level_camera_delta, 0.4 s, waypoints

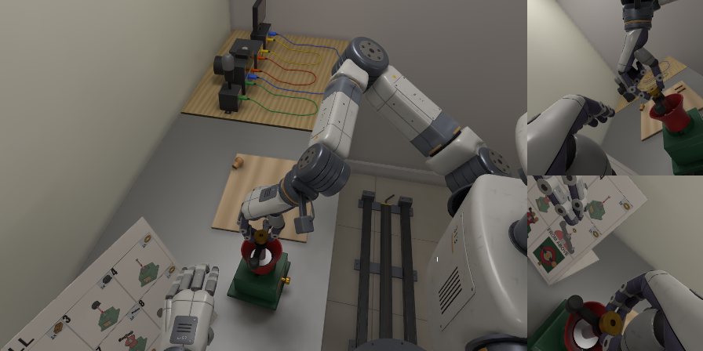R -5 645 448, 1 100 -1, -98 1 18, 21, tips 14 29 124, 24 65 125, 6 63 125, -9 40 60, -21 39 54. L -97 631 291, 3 82 57, -5 57 -82, 96, tips 15 12 123, 21 -106 124, 4 -106 125, -13 -107 122, -28 -104 102. Base. Camera 835, 0 72 69, 100 0 0

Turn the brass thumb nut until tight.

R499500499501605500486t502519494i499492498m500489496r500501497l500501498 L500499499500500500500 B500499500
